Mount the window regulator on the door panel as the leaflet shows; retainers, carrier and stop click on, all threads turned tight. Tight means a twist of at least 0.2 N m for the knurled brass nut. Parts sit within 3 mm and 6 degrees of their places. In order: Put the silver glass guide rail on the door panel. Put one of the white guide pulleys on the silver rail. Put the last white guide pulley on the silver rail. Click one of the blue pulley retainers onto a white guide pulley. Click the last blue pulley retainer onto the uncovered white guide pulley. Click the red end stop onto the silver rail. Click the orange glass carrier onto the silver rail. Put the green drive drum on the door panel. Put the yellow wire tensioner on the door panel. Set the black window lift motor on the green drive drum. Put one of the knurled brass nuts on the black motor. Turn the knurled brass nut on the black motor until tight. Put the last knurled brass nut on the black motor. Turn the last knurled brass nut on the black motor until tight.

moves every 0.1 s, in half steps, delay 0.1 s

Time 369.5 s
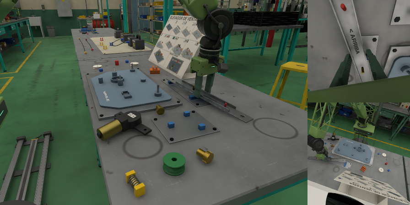C524 R540574418496600507417500444036e456436401

R500500500500500500490
R500500500500500500490
R500500500500500500490
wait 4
R500480500
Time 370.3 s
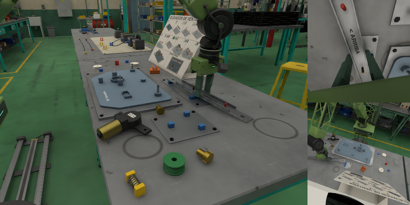C524 R540574418496600507417500444035e456436401

R500460500
R497440499
R498434501500498500500
R491436504500490500500
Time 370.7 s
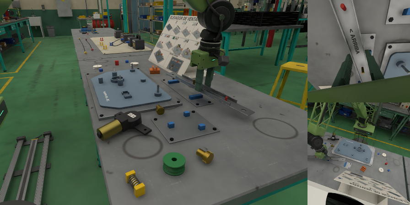C524 R540567418496600507417500444035e453432400

R484450509502480499500
R472468512501468497500
R463484516502458496500
R458494520502452496500
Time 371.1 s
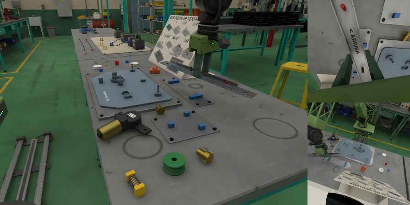C524 R536556420496600507427501432035e446426400

R455498519503448498500
R453500520503448498500
R453498520502448496500
R452496521502448496500
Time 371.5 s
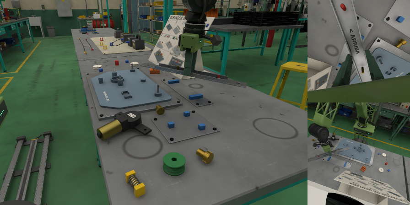C524 R527556424496600507458505410035e440421402

R453498520501446497500
R452498519502446499500
R453500520503448498500
R453500520502448496500
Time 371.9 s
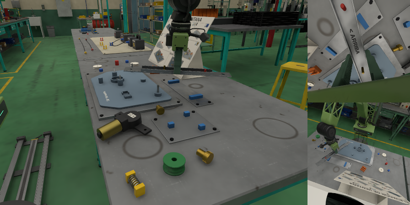C524 R516555429496600507498507400035e433417405

R452498521502448496500
R457498522502448496500
R462500522502448496500
R465498524501446497500
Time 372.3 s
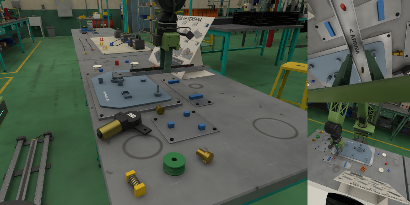C524 R506556433496600507537508407035e427413407

R470496528499446496500
R474498530499448496500
R476498529499448496500
R479498529499448496500
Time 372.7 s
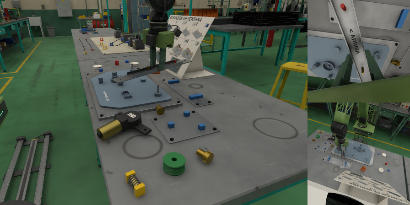C524 R500555438497600506568506427035e423411411

R479500529501448497500
R476498529499448498500
R476498529498448497500
R478498528499448496500
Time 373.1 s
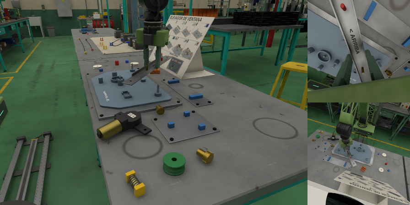C524 R495555446497600504593504464035e420410414

R478498528499448496500
R478498528498448497500
R477500530498448497500
R479506526497454499500
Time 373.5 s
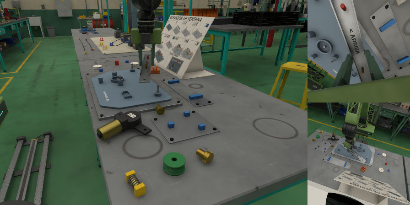C524 R490555452499600502600500503035e416409418

R483510521497460499500
R489514515500472500500
R493518507500484500500
R498516504
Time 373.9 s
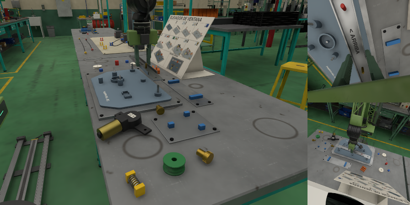C524 R486557457500600501594500533035e415409422

R499510503
R500504500500500500500
hold
hold
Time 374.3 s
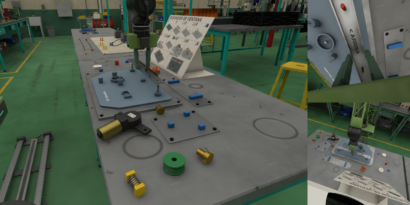C524 R486560457500600500593500536035e417410423

hold
R500504500
R501510497501500497500
R501512497
R500510500
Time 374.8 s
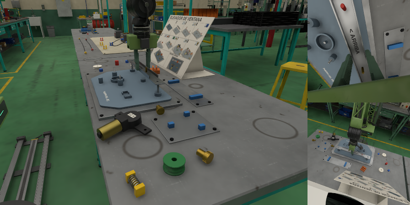C524 R486561457501600500593499536035e417411423

R501508502500498500500
R500508500
R499512498
R500520500
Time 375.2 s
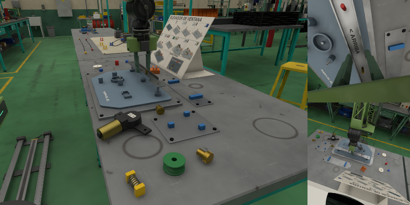C524 R486564457501600501593499537035e418412424

R501524502
R500524500
R500520500
R500514500
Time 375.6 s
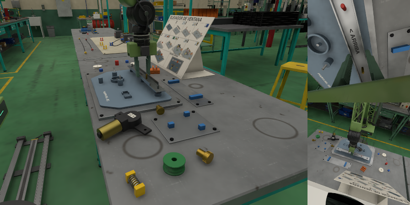C524 R486569457501600500593499537035e422414425

R500508500
hold
hold
R500502500500500500510
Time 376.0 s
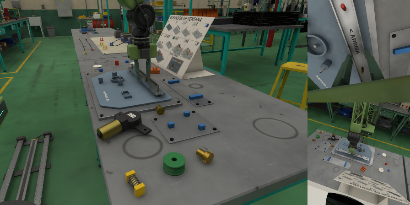C524 R486571457501600501593499537035e423415426

R500502500500500500508
hold
hold
hold
hold
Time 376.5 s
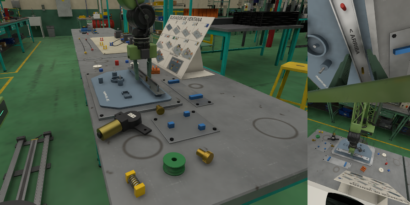C524 R486571457501600501593499537044e423415426

R500484500
R500464500
R500448500
R500444500
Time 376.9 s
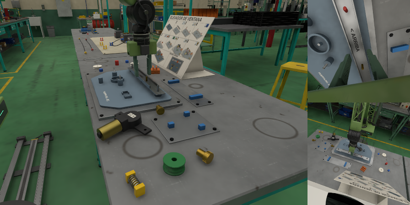C524 R486566457501600501593499537044e421413425

R500448500
R500458500
R500478500
R500492500
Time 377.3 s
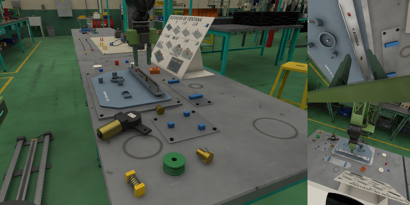C524 R486555457501600501593499537044e414408421

hold
R500500500
hold
B500503499
B500509496
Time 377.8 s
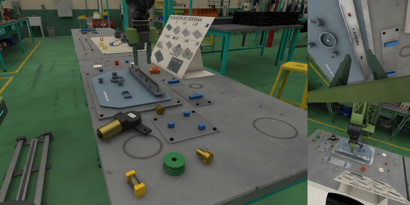C524 R486555457501600501593499537044e414408421

B500517493
B500524490
B500530487
B499535485
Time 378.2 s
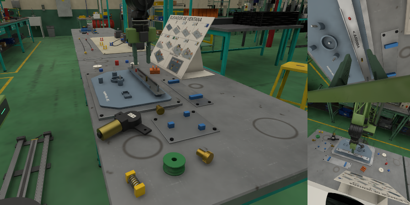C524 R485555459501600501594499535044e412408425

B498541483
B498547481
B498552478
B496556476
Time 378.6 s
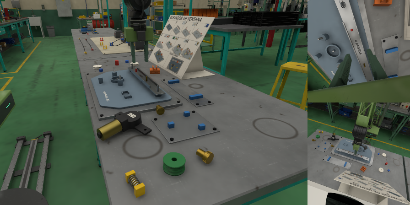C524 R482555467501600501595499530044e408408437

B494559475
B494563474
B492566473
B490567471
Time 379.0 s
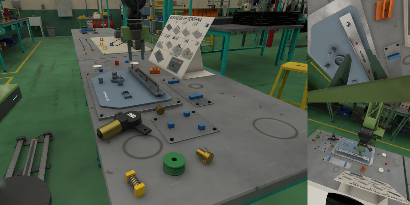C524 R478555478501600501597499523044e401408453

B489568471
B487569471
B485568471
B484567471
